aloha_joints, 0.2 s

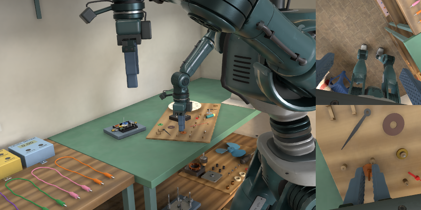R joints 35 98 -80 121 70 -48 49, 237 -440 34, 0 0 -100, -30 -95 0, 14. L joints 126 38 -98 105 -59 97 -114, 392 140 410, 0 0 -100, 0 -100 0, 110. Torso joints 448. Base. Camera 352 837 571, -1 -95 -32, -100 3 -5
[2.205, 0.668, -1.714, 1.830, -1.028, 1.691, -1.982, 1.00, 0.604, 1.717, -1.392, 2.114, 1.215, -0.845, 0.856, 0.12, 0.448, 0.000, 0.000, 0.000]

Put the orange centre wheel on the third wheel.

[2.205, 0.668, -1.714, 1.830, -1.028, 1.692, -1.982, 1.00, 0.604, 1.717, -1.392, 2.115, 1.215, -0.845, 0.852, 0.12, 0.448, 0.000, 0.000, 0.000]
